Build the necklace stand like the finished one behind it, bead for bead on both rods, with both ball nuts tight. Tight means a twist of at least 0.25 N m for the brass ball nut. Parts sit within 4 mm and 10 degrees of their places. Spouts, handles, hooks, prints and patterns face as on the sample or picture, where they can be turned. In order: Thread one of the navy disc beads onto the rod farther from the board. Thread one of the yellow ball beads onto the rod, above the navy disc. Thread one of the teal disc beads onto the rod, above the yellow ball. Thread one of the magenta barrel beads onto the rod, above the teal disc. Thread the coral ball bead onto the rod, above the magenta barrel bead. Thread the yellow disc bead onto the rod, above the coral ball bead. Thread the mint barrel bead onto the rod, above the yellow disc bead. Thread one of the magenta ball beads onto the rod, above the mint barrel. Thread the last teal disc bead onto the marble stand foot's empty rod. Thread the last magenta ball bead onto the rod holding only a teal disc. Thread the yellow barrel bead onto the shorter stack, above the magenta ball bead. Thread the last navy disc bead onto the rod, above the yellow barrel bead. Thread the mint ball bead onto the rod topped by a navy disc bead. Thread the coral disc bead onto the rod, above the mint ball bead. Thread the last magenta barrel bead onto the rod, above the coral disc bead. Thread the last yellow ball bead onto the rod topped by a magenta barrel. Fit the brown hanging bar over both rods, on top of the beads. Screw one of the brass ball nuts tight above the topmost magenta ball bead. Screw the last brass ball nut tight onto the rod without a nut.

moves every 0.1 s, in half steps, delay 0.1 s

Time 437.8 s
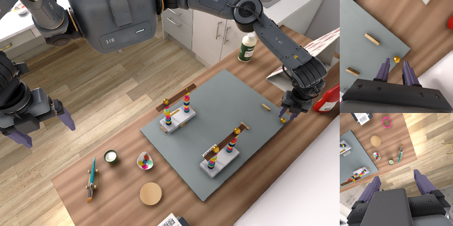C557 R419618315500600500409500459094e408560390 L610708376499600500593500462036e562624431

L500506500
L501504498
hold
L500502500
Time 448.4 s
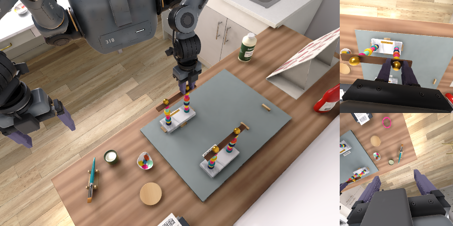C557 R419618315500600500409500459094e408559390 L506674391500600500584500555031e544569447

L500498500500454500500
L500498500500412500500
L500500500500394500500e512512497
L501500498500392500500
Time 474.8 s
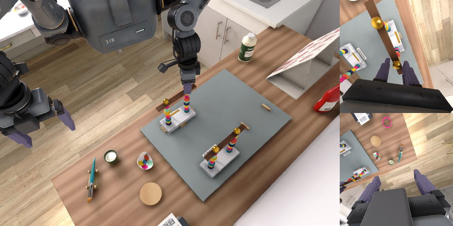C557 R419618315500600500409500459094e408559390 L505672391500600499493501600040e548572447

L518434514503500499540
L535440526
L546452535500500500500
L542466533e533510549
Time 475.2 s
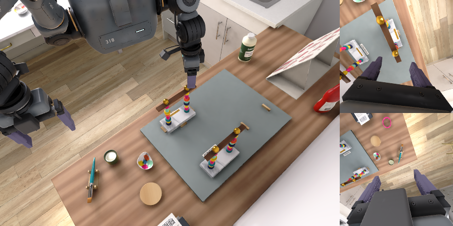C557 R419618315500600500409500459094e408559390 L510659394500600500493500600076e549568456

L531478524e528514532
L518488514
L508494508
L504498502
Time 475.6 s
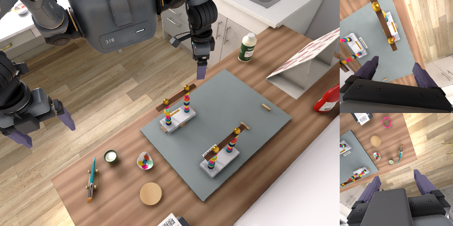C557 R419618315500600500409500459094e408559390 L517653399500600499493501600094e554570465

hold
hold
hold
hold
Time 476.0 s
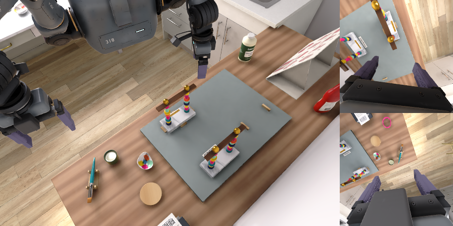C557 R419618315500600500409500459094e408559390 L517653400500600500493500600094e554569465

hold
hold
hold
hold
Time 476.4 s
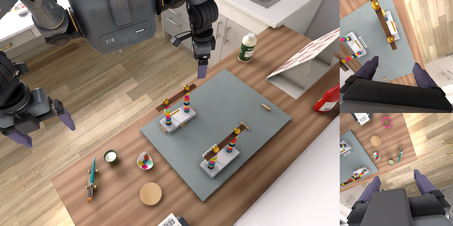C557 R419618315500600500409500459094e408559390 L517653400500600500493500600094e554569465

hold
hold
hold
hold
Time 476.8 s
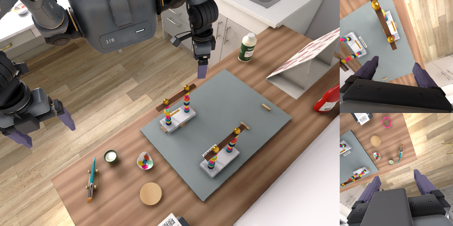C557 R419618315500600500409500459094e408559390 L517653400500600500493500600094e554569465

done
